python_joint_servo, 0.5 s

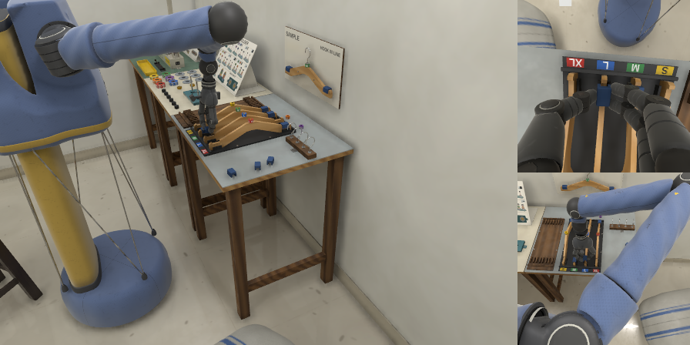R joints 103 37 -116 128 -71 4 85, 551 -156 902, -10 -1 -99, -6 100 -1, 18, tips 0 -21 176, 15 20 177, -15 19 178. Torso joints 711. Base. Camera 152 -1672 1651, 32 78 -54, 91 -40 -4
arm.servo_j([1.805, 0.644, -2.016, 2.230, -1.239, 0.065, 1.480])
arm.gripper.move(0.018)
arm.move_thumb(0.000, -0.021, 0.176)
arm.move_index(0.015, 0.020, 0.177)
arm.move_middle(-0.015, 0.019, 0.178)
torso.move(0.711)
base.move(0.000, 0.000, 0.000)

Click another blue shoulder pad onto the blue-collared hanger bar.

arm.servo_j([1.796, 0.649, -2.014, 2.226, -1.230, 0.060, 1.485])
arm.gripper.move(0.003)
arm.move_thumb(0.000, -0.003, 0.169)
arm.move_index(0.015, 0.006, 0.173)
arm.move_middle(-0.015, 0.003, 0.172)
